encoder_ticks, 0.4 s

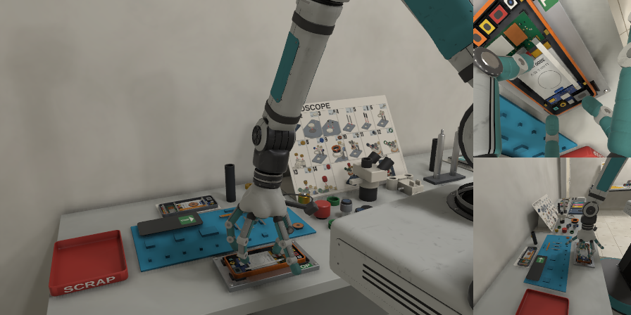R joints -16 31 126 26 21 -90, 460 154 47, 2 17 -99, 14 98 17, 76, tips 0 -46 147, 110 -36 132, 27 37 147, -27 37 147, -113 -37 129. Torso joints 663. Base. Camera -198 530 501, 85 -43 -31, -46 -88 -4
1869,2400,3483,2341,2286,1020,76,0,-46,147,110,-36,132,27,37,147,-27,37,147,-113,-37,129,663,0,0,2048

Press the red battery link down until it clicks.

1869,2413,3481,2354,2276,1007,76,0,-46,147,113,-37,129,27,37,146,-27,38,146,-113,-37,129,663,0,0,2048
